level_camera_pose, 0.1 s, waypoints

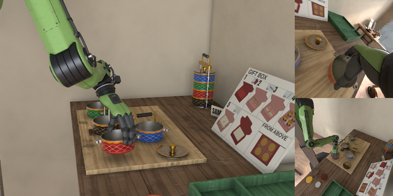R -78 426 1025, 1 100 -2, 68 -2 -74, 96, tips 14 -13 122, 22 102 125, 4 105 128, -14 102 123. Base. Camera 1322, 1 28 96, 100 -2 0
R481607506501600498568498426096t500500500i500500500m500500500r500500500 B500500500

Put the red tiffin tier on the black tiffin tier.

R482602508500600497573498432087t497516502i499494502m501489501r501492501
